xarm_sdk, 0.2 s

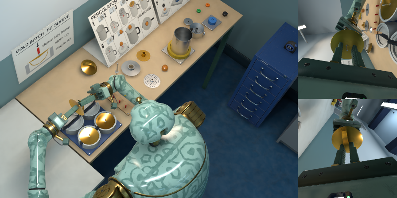R 511 -31 990, 14 98 11, -65 1 76, 12. L 512 12 991, 1 -100 -1, 35 1 -94, 24. Base. Camera -170 637 2559, 26 -48 -84, -76 -64 13
right.set_servo_cartesian([511.4, -30.7, 990.3, 81.6, 39.8, 166.3])
right.set_gripper_position(96)
left.set_servo_cartesian([512.3, 12.0, 991.0, -90.5, 20.3, -179.4])
left.set_gripper_position(189)
base.move(0.0, 0.0, 0.0)

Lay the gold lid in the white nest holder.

right.set_servo_cartesian([511.3, -30.6, 990.4, 81.5, 39.8, 166.2])
right.set_gripper_position(4)
left.set_servo_cartesian([511.9, 12.5, 991.5, -90.6, 20.3, -179.4])
left.set_gripper_position(3)
base.move(0.1, 0.1, 0.0)
